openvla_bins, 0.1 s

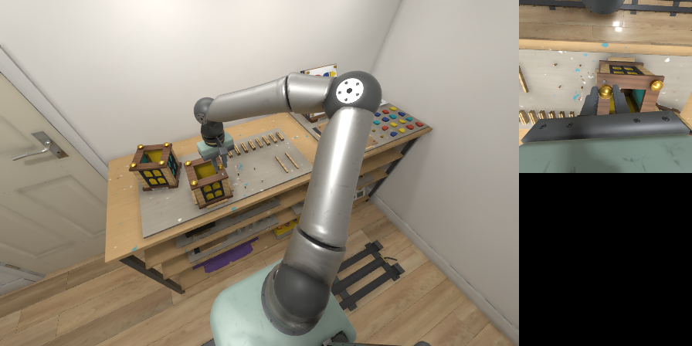R -143 -26 708, 0 65 76, -84 41 -35, 24. Base. Camera 727, 0 -65 -76

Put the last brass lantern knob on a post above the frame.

128 130 131 128 128 128 37 128 128 128
